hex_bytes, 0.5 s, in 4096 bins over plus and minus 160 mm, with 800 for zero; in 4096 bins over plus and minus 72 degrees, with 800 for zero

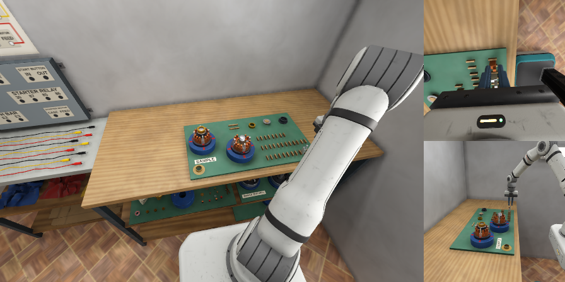R 480 602 526, 0 100 0, 19 0 -98, 14. Base. Camera 680, 0 74 67, 100 0 0

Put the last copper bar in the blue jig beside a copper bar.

8047FD86C800800800FED800800800
